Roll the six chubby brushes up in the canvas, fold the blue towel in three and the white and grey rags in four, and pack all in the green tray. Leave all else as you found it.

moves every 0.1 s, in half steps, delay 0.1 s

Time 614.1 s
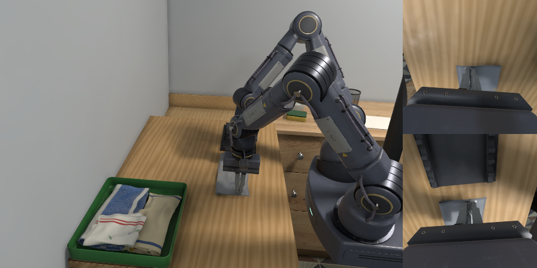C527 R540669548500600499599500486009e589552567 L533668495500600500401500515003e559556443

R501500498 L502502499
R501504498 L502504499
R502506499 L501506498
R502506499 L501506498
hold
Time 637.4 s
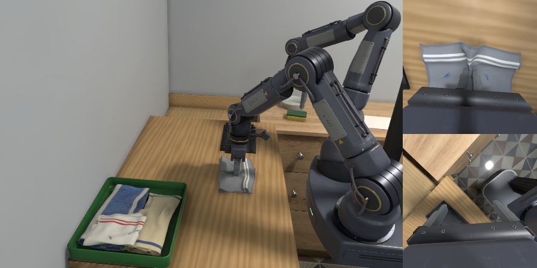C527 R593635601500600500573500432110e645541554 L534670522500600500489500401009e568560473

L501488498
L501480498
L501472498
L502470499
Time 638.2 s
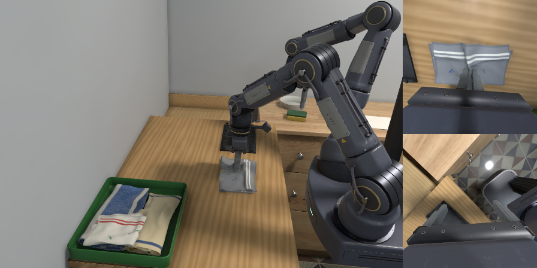C527 R593635601500600500573500432110e646541554 L534662522500600500489500401009e570556470

L501482498
L501488498
hold
hold
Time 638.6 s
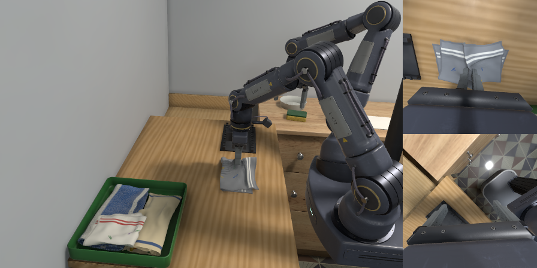C527 R593635601500600500573500432110e646541554 L534658522500600500489500401009e571555469

hold
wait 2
L501502498
L501504498
L501510498
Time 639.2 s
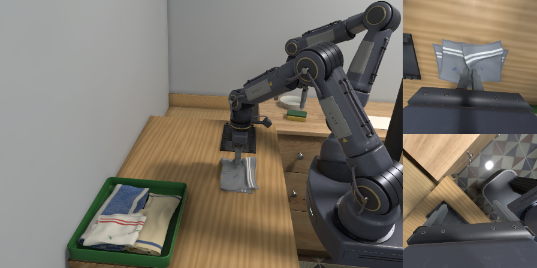C527 R593635601500600500573500432110e646541554 L534658522500600500489500401009e571555469

L502516499
L502522499
L501524498
L501526498
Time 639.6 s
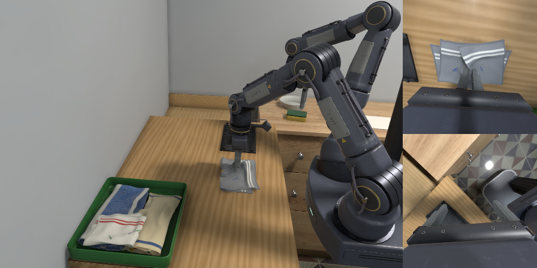C527 R593635601500600500573500432110e645541554 L534662522500600500489500401009e570556470

L501526498
L501522498
L501518498
L501512498
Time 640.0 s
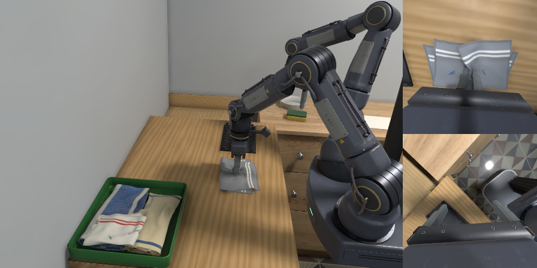C527 R593635601500600500573500432110e646541554 L534668522500600500489500401009e569559473

L501508498
hold
hold
hold
L501504498
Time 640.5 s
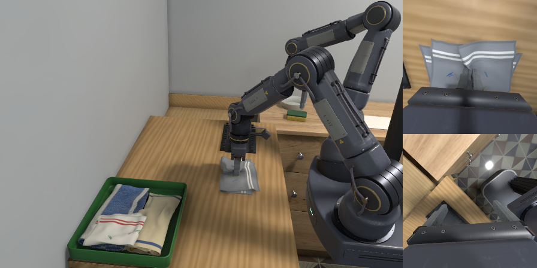C527 R593635601500600500573500432110e646541554 L534669522500600500489500401009e568559473

L501508498
L501508498
hold
hold
L501504498500500500513
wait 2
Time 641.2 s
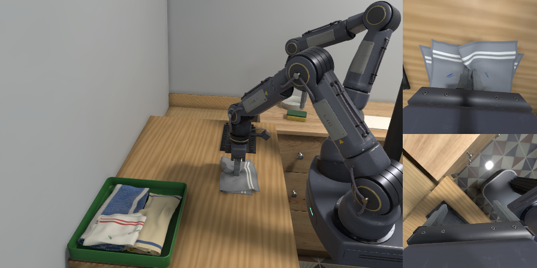C527 R593635601500600500573500432110e645541554 L534670522500600500489500401009e568560473

hold
hold
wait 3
L501502498500498500514
hold
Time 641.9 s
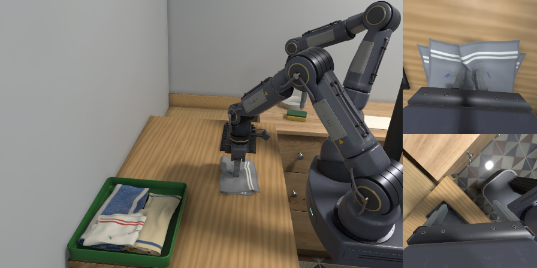C527 R593635601500600500573500432110e645541554 L534670522500600500489500401022e568560473

L501502498500500500500
hold
hold
hold
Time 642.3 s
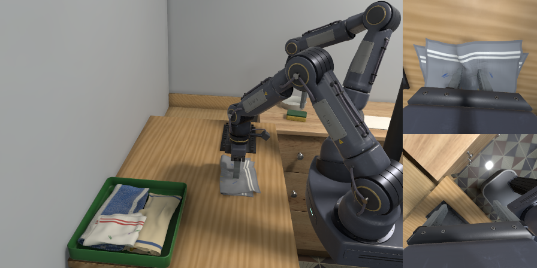C527 R593635601500600500573500432110e645541554 L534670522500600500489500401036e568560473

hold
hold
L502502499500500500514
hold
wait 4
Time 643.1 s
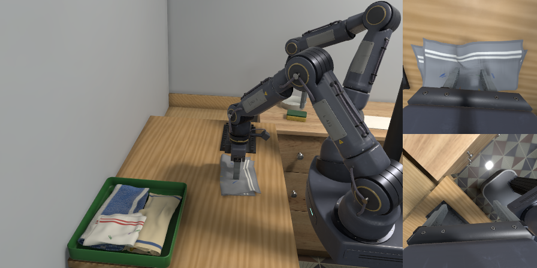C527 R593635601500600500573500432110e645541554 L534670522500600500489500401049e568560473

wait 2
R494502491500498500460 L501496498
R485504481500494500460 L501490498
R470506467500488500460 L501480498
R463508456500484500460 L501472498
R469508463500486500460 L501476498
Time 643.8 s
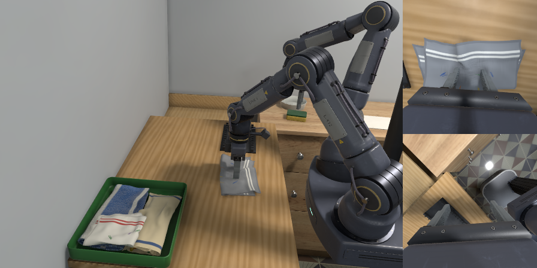C527 R589636598500600499576500435089e645542555 L534668522500600500489500401050e568559473

R479506475500490500460 L502482499
R489502484500496500460
R498498492501498502461
R501498498
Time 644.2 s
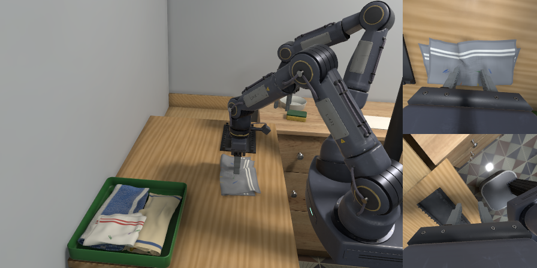C527 R584638592501600500581499441031e643542557 L534664522500600500489500401050e569557471

hold
L501500498500500500480
R496500493500498500500 L503498495
R491502484500496500500 L506498490
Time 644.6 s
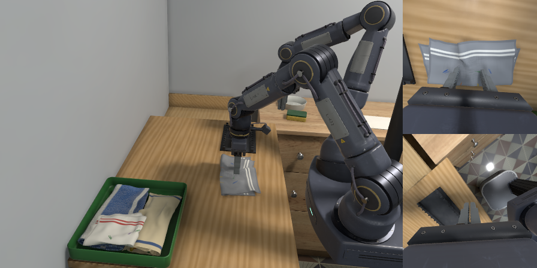C527 R584638592500600500581500441003e643542557 L534665522500600500489500401050e569558471

R479506468500490500500 L508498485
R470512456500486500500 L513498480500498500500
R460516445500482500500 L514496474
R454518436500478500500 L516498469
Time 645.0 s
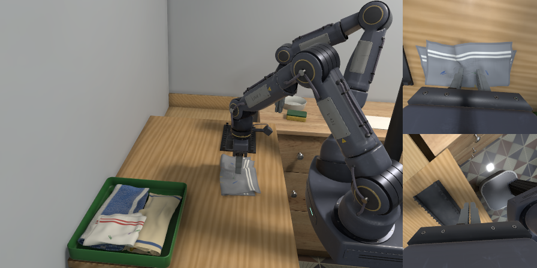C527 R579639587500600500584500446003e642542559 L535664519500600500490500401030e570556470

R448520431500476500500 L518498468
R450522431500478500500 L517498471500498500500
R452524430501478502500 L517498472
R454526432501480502500 L515498473
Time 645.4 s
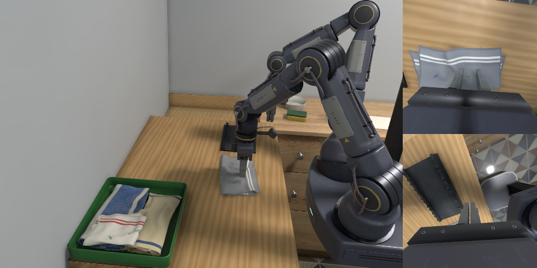C527 R567644572501600500593499462003e630542565 L539664513500600500491500400030e573552465

R456530431498484501500 L514498475
R456534431498486501500 L512500476500498500500
R458536430500486500500 L511500478
R458536430501484502500 L511500480
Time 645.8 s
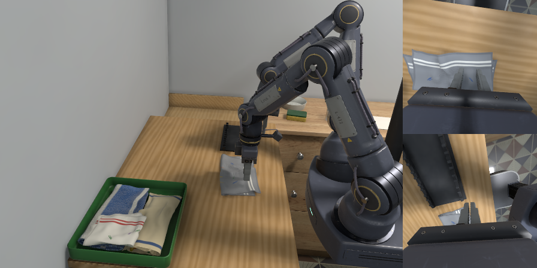C527 R559650560500600499596499472003e620543567 L541664509500600500491500400030e574551463

R458536430501484502500 L509500481
R461538434499484502500 L508502483500498500500
R472542450500490500500 L508506485
R482544465500494500500 L509508487
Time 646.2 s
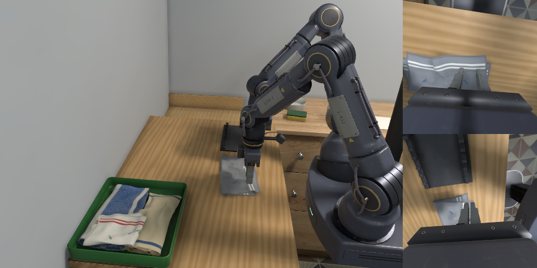C527 R549659544500600500599500485003e599547567 L543665505500600500493500400030e575550460

R493536481 L506508492
R500524492 L503506495
R501510498
R502502499
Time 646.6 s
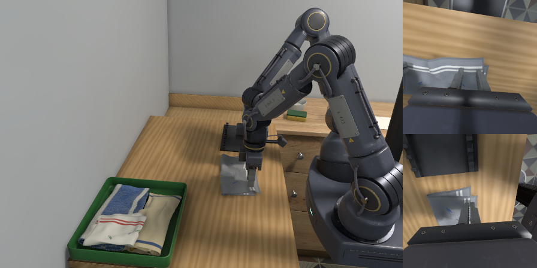C527 R548666541500600500599500486003e593549566 L543666503500600500493500400030e574550460

hold
hold
hold
R502500499 L502500499
R500502500 L502504499
